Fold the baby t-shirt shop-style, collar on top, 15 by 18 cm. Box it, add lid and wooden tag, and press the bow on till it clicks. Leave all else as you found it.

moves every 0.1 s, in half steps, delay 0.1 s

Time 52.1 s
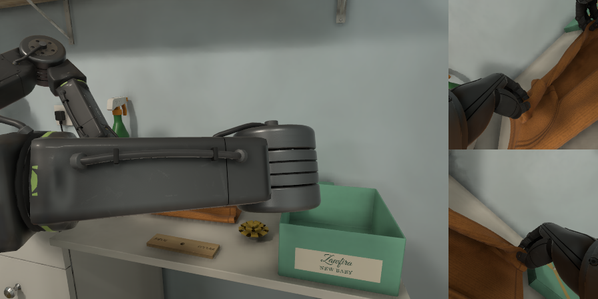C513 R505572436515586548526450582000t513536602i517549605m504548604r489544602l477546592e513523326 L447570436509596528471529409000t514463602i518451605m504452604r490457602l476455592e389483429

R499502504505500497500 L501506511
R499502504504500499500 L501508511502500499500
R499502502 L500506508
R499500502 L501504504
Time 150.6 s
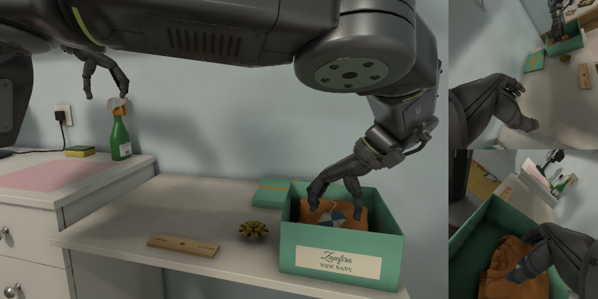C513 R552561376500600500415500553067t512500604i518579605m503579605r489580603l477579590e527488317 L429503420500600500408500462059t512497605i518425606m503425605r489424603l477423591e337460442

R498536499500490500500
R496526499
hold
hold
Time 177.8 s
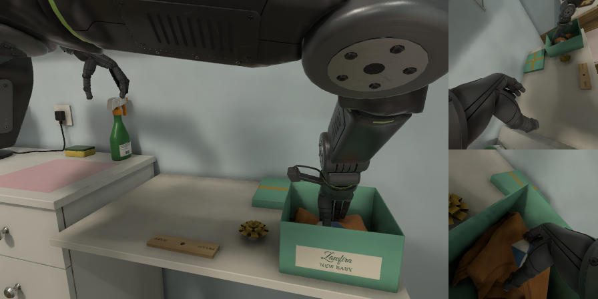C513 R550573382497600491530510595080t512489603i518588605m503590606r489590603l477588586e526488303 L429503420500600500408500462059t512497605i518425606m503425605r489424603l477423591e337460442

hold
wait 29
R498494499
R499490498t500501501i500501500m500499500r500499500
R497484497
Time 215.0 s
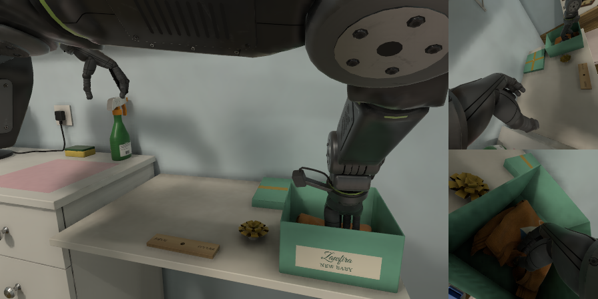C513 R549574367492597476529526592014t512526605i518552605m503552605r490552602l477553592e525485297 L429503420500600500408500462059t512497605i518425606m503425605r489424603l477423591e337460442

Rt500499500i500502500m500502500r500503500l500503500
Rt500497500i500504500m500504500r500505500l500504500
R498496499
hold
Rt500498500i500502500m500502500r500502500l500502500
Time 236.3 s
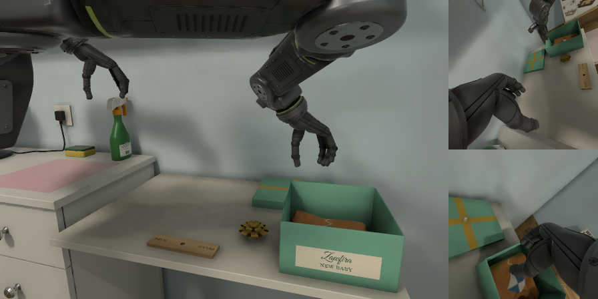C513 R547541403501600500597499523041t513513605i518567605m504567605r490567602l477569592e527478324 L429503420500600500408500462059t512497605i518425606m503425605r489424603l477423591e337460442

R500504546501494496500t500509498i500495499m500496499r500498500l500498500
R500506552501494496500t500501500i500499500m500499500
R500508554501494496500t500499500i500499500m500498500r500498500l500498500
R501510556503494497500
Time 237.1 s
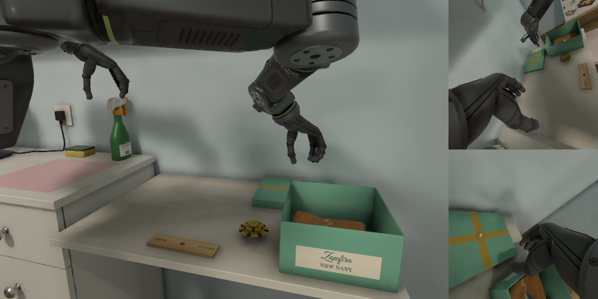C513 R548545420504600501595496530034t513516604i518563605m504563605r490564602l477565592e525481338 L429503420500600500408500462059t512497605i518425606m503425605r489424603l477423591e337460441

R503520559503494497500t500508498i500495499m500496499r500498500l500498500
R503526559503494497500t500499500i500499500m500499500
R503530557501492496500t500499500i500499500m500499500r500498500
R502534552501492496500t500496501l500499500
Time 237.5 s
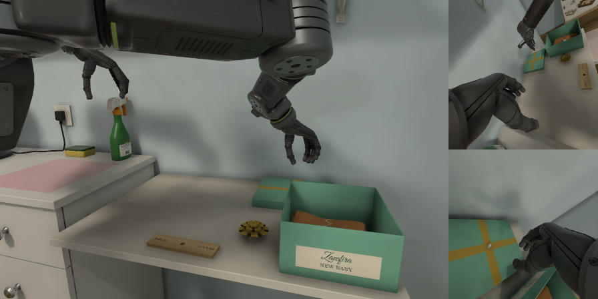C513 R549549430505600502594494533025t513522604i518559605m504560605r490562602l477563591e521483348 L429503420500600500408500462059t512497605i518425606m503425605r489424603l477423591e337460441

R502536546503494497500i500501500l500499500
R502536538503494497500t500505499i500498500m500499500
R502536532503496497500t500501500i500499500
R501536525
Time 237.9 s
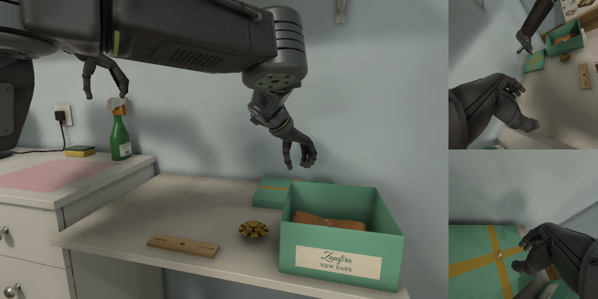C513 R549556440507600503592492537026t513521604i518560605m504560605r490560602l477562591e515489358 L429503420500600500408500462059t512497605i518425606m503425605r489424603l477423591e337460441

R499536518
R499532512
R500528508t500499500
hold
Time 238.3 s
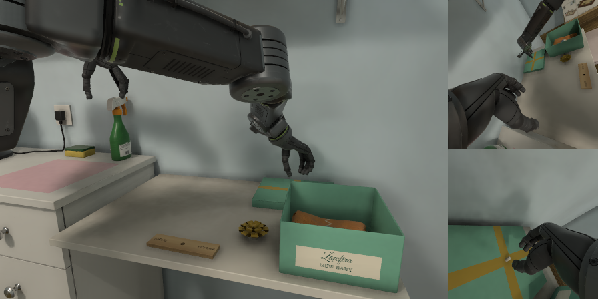C513 R550561443508600503592492538027t513520604i518559605m504559605r490560602l477562592e512493362 L429503420500600500408500462059t512497605i518425606m503425605r489424603l477423591e337460441

R500508500
hold
hold
hold
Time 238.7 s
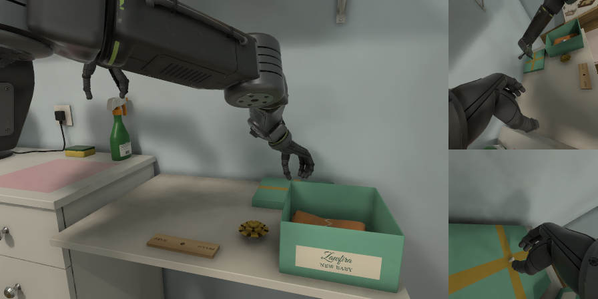C513 R550564444508600504592491538027t513519604i518559605m504559605r490560602l477562592e510495363 L429503420500600500408500462059t512497605i518425606m503425605r489424603l477423591e337460441

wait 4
R499502496
R499508498t500501500i500501500r500499500l500499500
R499514498t500505499i500498500m500499500
R499518498t500501500i500499500
R499520498t500506499i500497500m500499500l500499500e484510512
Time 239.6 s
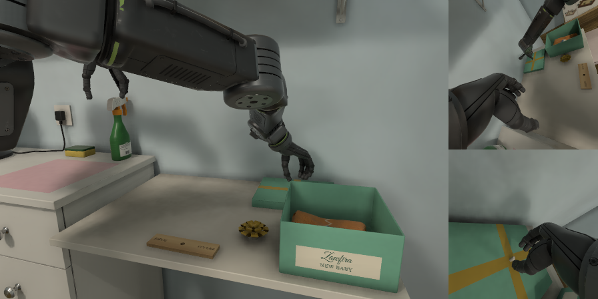C513 R550565444508600504592491538025t513521604i518559605m504559605r490560602l477561592e509496364 L429503420500600500408500462059t512497605i518425606m503425605r489424603l477423591e337460441

R499522498t500499500i500500501r500499500l500499500
R499520498t500504500i500498500m500499500
R499520498t500498501i500501500m500501500l500499500
R499518498m500499501
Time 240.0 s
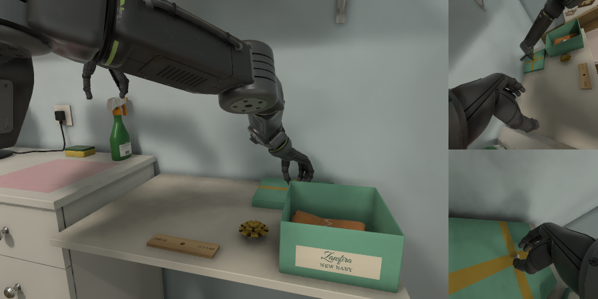C513 R550569444508600504592491538021t513524604i517557605m504558605r490559602l477561592e507498365 L429503420500600500408500462059t512497605i518425606m503425605r489424603l477423591e337460442

R499514498i500501500
R499508498m500499500
Rt500499500
hold
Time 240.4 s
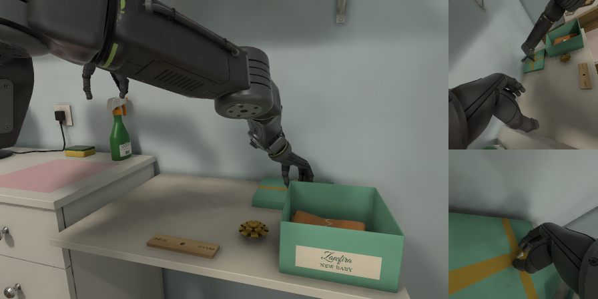C513 R550572444508600504592491538023t512522605i518558605m504557606r490559602l477560592e506499366 L429503420500600500408500462059t512497605i518425606m503425605r489424603l477423591e337460442

hold
Rt500502500i500497500m500497500r500497500l500497500
Rt500504499i500498500m500499500
Rt501511497i500495499m500498499
Rt502518495i500492498m500496499
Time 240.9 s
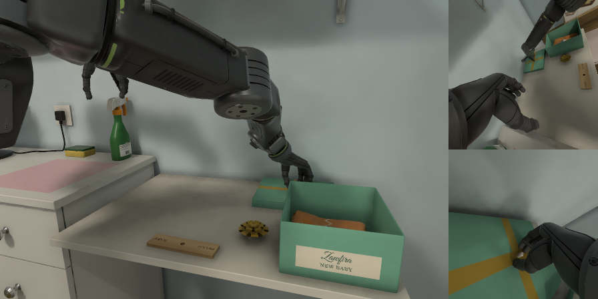C513 R550572444508600504592491538017t513526604i517555605m504556605r490556602l477557592e506499366 L429503420500600500408500462059t512497605i518425606m503425605r489424603l477423591e337460442

Rt502519493i500491497m500495498
Rt501510497i500495498m500496499r500495500l500495500
Rt500505498i500496499m500497499r500494500l500494500
Rt500504499m500496499
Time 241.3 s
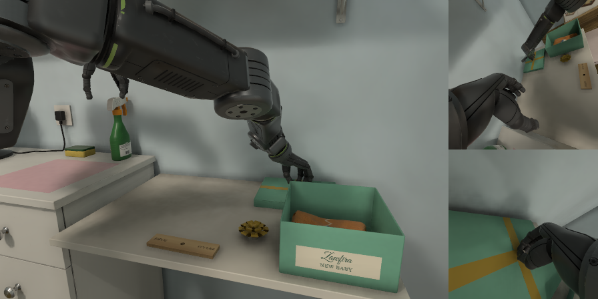C513 R550572444508600504592491538000t514539600i518548603m504553604r490552602l477553592e506499366 L429503420500600500408500462059t512497605i518425606m503425605r489424603l477423591e337460442

Rt500506498i500496499m500495499r500497500l500497500
Ri500496499m500494499r500498500l500498500
Rt500507498r500498500l500498500
Rt500507497i499495499m500494498r500498500l500498500
Rt499502499i499497499m500495498r500498500l500498500
Rt499498501i500499500m501496499r500498500l500498500
Rt499499501i500499500m501496499
Rm501497499
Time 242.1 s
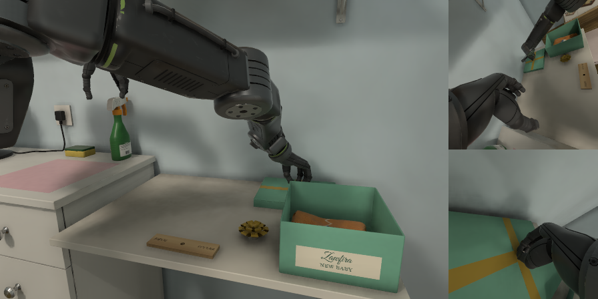C513 R550572444508600504592491538000t514538601i517547604m503551605r490547602l477548592e506499366 L429503420500600500408500462059t512497605i518425606m503425605r489424603l477423591e337460442

hold
Rt499502499m500497499r500499500l500499500
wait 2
R499494498
R499490498
R499484496
R497478495
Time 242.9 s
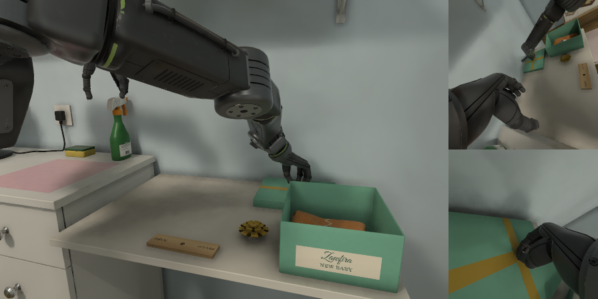C513 R550571444508600503592491538000t514537602i517546604m503551605r490545602l477547592e507499365 L429503420500600500408500462059t512497605i518425606m503425605r489424603l477423591e337460442

R497476495
R497474495
R498472493t500504499i500498500
R498470493t500506497i500497499m500496498
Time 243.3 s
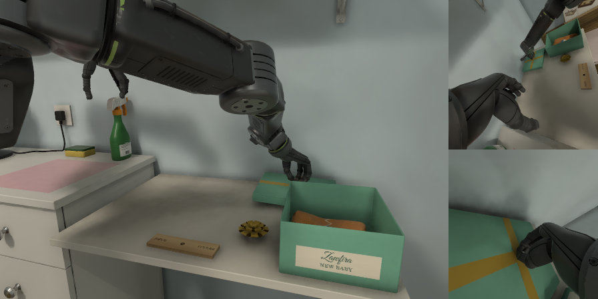C513 R550568443508600504592491538000t514537602i517546604m503551605r490545602l477547592e509497364 L429503420500600500408500462059t512497605i518425606m503425605r489424603l477423591e337460442

R498470493t500508497i500496499m500495498
R498470493t500509496i500496498
R496472493t500511496i500495498m501494498
R498472491t500511495
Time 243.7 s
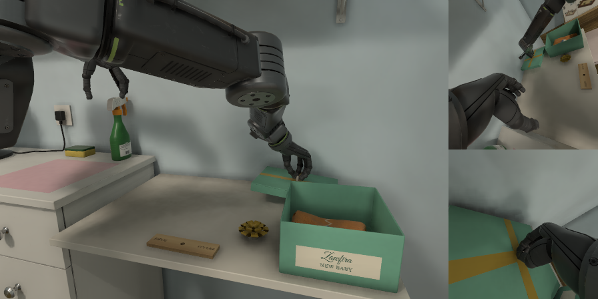C513 R550563443508600504592491538000t514538601i518546604m503551605r490545602l477547592e511494362 L429503420500600500408500462059t512497605i518425606m503425605r489424603l477423591e337460442

R498474491t500511495i499493497m501493497r500499500l500499500
R498476491t500511495m500492497
R500480492
R500484494
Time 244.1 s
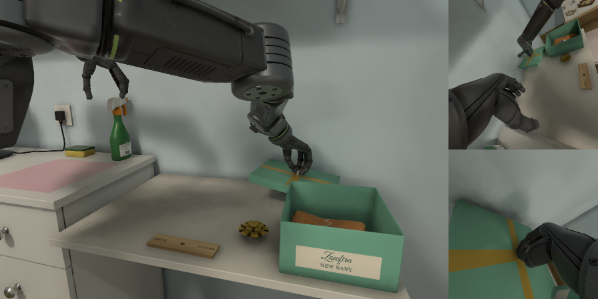C513 R550559442508600504592491538000t514539602i517546604m503550606r490544602l477546592e514491359 L429503420500600500408500462059t512497605i518425606m503425605r489424603l477423591e337460442

R499488496r500499500
Rt500512494
hold
hold
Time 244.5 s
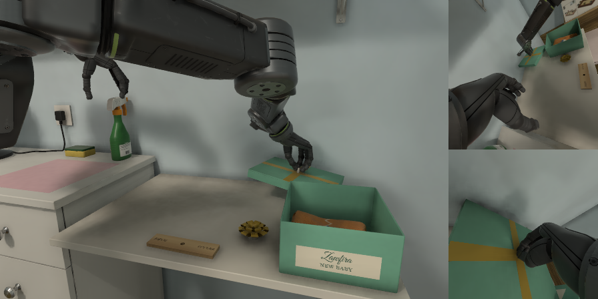C513 R550557441508600504592491538000t514539602i517546604m503550606r490544602l477546592e514490359 L429503420500600500408500462059t512497605i518425606m503425605r489424603l477423591e337460442

R497502497499496498500
R495506497499492496500t500511495e499498504
R495510497500488494500m501492496
R495510497500486492500
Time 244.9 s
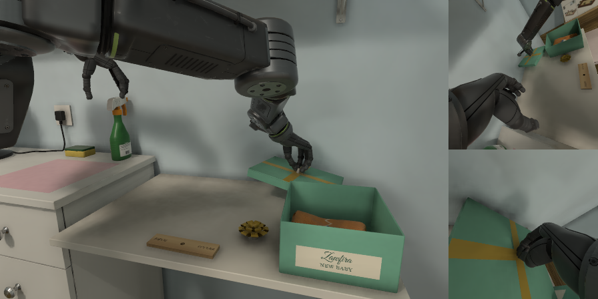C513 R549558441509600503591490540000t514539601i517546604m503550606r490543602l477546592e514490359 L429503420500600500408500462059t512497605i518425606m503425605r489424603l477423591e337460442

R495514497498484491500
R493518496499484489500
R493520494499482489500
R493522494499480489500
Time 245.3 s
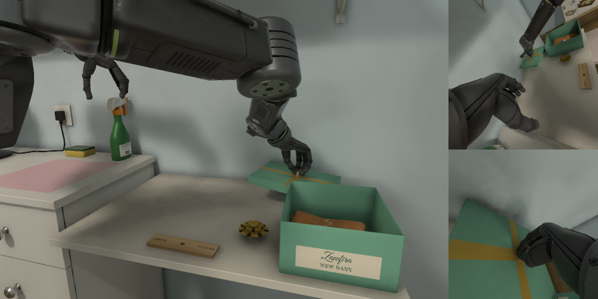C513 R549561441515599504586485549000t514539602i517546604m503550606r490543602l477546592e515491357 L429503420500600500408500462059t512497605i518425606m503425605r489424603l477423591e337460442

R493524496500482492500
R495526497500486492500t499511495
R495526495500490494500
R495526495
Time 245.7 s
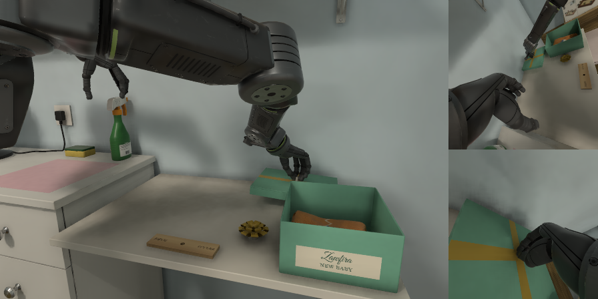C513 R548565440519598505580481557000t514539602i517546604m503550606r490543602l477546592e515494356 L429503420500600500408500462059t512497605i518425606m503425605r489424603l477423591e337460442

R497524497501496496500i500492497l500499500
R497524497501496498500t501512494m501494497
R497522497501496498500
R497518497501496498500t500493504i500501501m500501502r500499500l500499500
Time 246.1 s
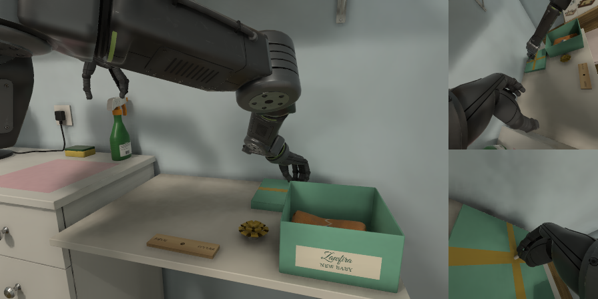C513 R548569440521598505578480559000t512541601i518547604m504545603r490543602l477545592e514496356 L429503420500600500408500462059t512497605i518425606m503425605r489424603l477423591e337460442

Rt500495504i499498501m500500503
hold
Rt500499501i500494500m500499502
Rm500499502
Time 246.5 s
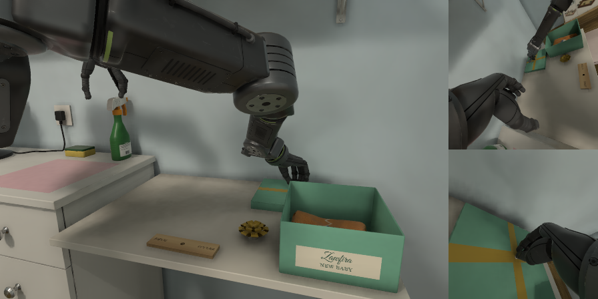C513 R548570440522597506577478560000t513537604i518547606m504545603r490543602l477544592e514496357 L428503420500600500408500462059t512497605i518425606m503425605r489424603l477423591e337460442

Rm500499502
hold
R499514496t500496500i500504500m500503503r500504500l500504500
R499508496m500504503
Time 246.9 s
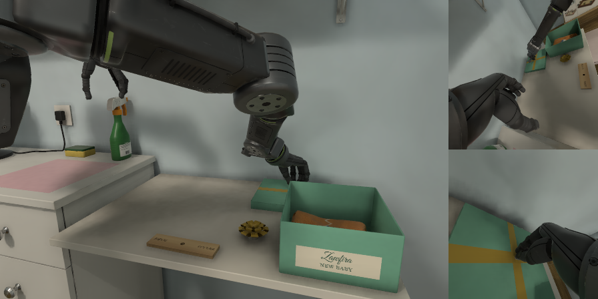C513 R548570440523597506577478560000t512536605i518544606m504544603r490543602l477544592e514496357 L428503420500600500408500462059t512497605i518425606m503425605r489424603l477423591e337460442

R499502498499502504500t500495500i500506500m500506504r500506500l500505500
R499496498498504506500i499502499m499507504l500504500
R501490498500506508500t500495500i499503499m499510504r500505500l500505500
R503488497501508511500t500495500i500503500m499512504r500504500l500505500
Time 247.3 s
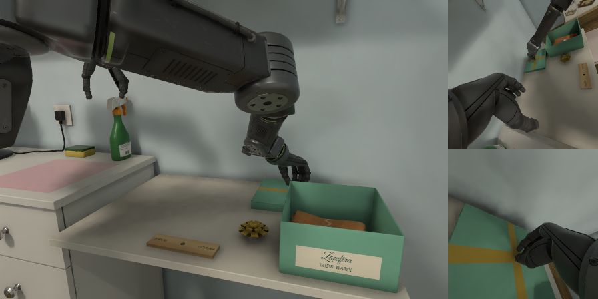C513 R548569440520598505578481559005t512530605i518549605m503547605r490549602l477551592e514496356 L429503420500600500408500462059t512497605i518425606m503425605r489424603l477423591e337460442

R505486497503510513500i500504500m500510502r500504500l500504500e500488506
R505486497502512515500t500495500i500506500m500504499r500505500l500505500
R505490497500510515500i500504500m501500498
R503496497501510513500t500497500i500503500r500503500l500503500
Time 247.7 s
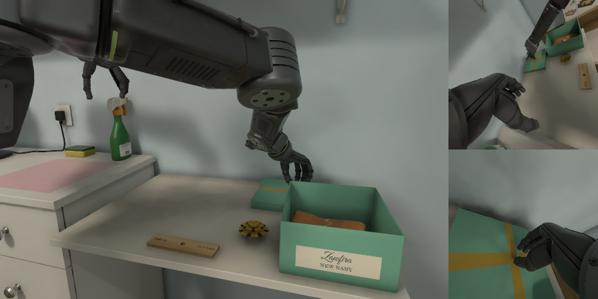C513 R549568440512599505583487554018t512525605i518555605m503556606r490555602l477556592e515494357 L429503420500600500408500462059t512497605i518425606m503425605r489424603l477423591e337460442

R502500499500508508500
R501502498500506506500
R501502498
hold
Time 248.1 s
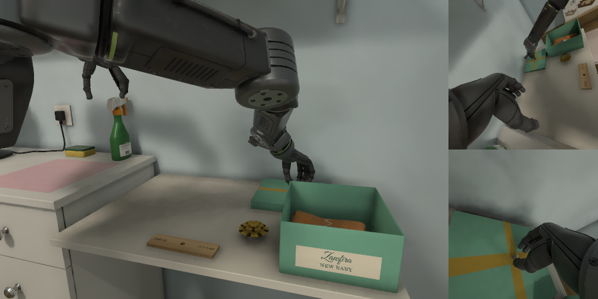C513 R549568440508600505586491551019t512523605i518556605m504556605r490556602l477558592e514494357 L429503420500600500408500462059t512497605i518425606m503425605r489424603l477423591e337460442

hold
hold
R499504498
R499508498t500501500i500499500m500499500r500499500l500499500
R499514496
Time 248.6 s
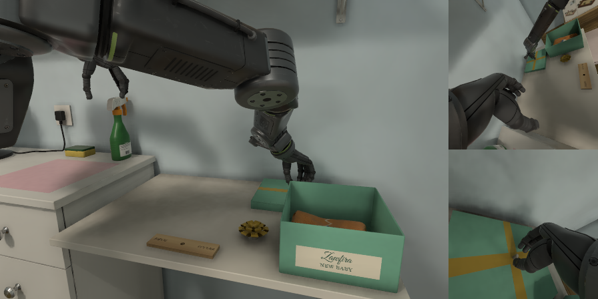C513 R549568440508600505586491551019t512523605i518556605m504556605r490556602l477558592e514495358 L429503420500600500408500462059t512497605i518425606m503425605r489424603l477423591e337460442

R499518496i500499500
R499518498i500499500l500499500
R499516498
hold
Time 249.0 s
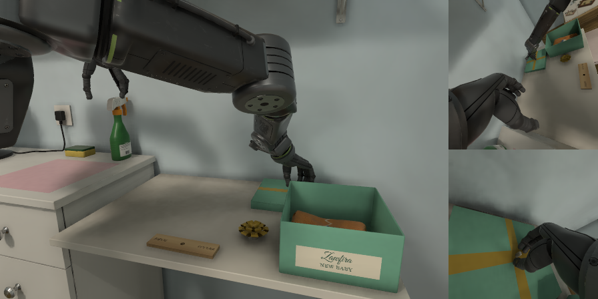C513 R549571440508600505586491551018t512524605i518554605m504555605r490555602l477557592e513496358 L429503420500600500408500462059t512497605i518425606m503425605r489424603l477423591e337460442

hold
Rt501500500
hold
Rt501499500
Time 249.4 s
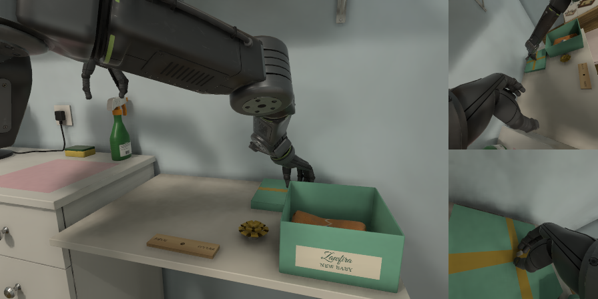C513 R549572440508600505586491551016t512525604i518554605m504555605r490555602l477556592e513497358 L429503420500600500408500462059t512497605i518425606m503425605r489424603l477423591e337460442

hold
R501504498498500501500
R502498501494500507500
R502498501493500511500t501499501
R502498501492500512500
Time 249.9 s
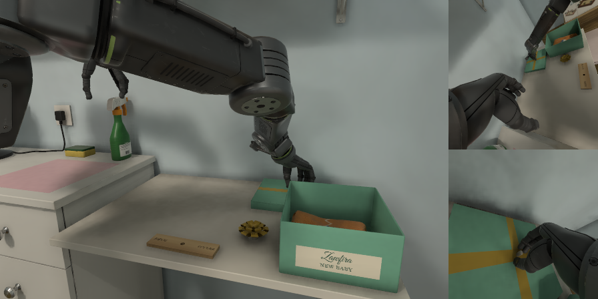C513 R550572440505600503586494551017t513525604i518554605m504555605r490555602l477556592e512497359 L429503420500600500408500462059t512497605i518425606m503425605r489424603l477423591e337460442

R500498500495500511500
hold
hold
hold
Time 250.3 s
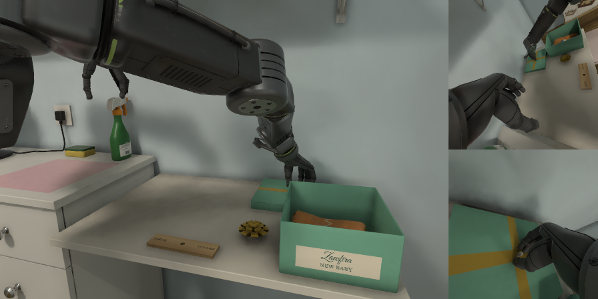C513 R550572440500600500586500551017t513524605i518554605m504555605r490555602l477556592e511497360 L429503420500600500408500462059t512497605i518425606m503425605r489424603l477423591e337460442

Rt499507500i500495500m500495500r500495500l500495500
hold
Rt499507500i500495500m500495500r500495500l500495500
Rt500507499i500495500m500495500r500495500l500495500
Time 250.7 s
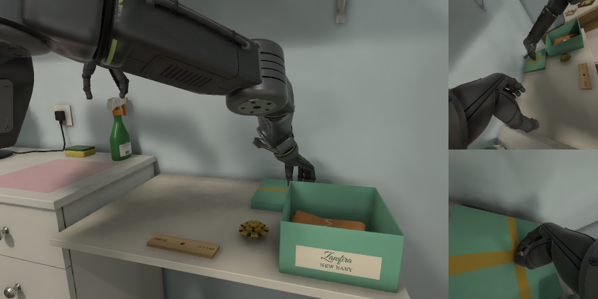C513 R550572440500600500586500551007t512530605i518549605m504550605r490550602l477552592e511497361 L429503420500600500408500462059t512497605i518425606m503425605r489424603l477423591e337460442

Rt500507499i500495500m500495500r500495500l500495500
Rt500504500i500494500m500495500r500495500l500495500
Rt500501499i500499499m500494499r500495500l500495500
Rt501506498i500496498m500499499r500495500l500495500
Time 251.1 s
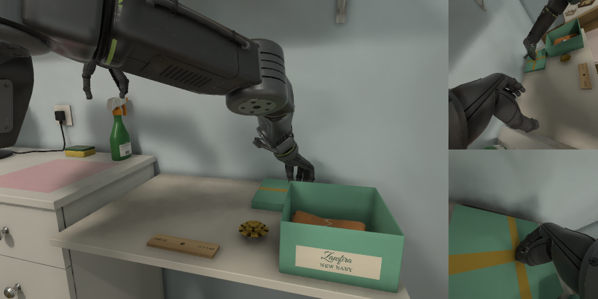C513 R550572440500600500586500551001t512532605i518546606m504546606r490545603l477546592e511497361 L429503420500600500408500462059t512497605i518425606m503425605r489424603l477423591e337460442

Rt501510496i499496498
R499498498t501508497i499497499
Rt501507498
Rt501505499i500496499m500498499
hold
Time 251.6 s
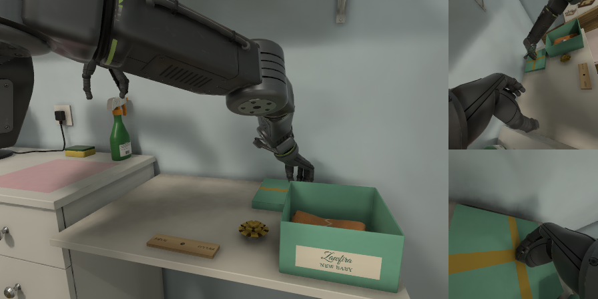C513 R550572440500600500586500551001t512534605i518547606m503547606r490541602l477542592e511497361 L429503420500600500408500462059t512497605i518425606m503425605r489424603l477423591e337460442

R499494498t501506498i500495498
R499490498
R499486498
R497482495
R497482495t501506498m500497499
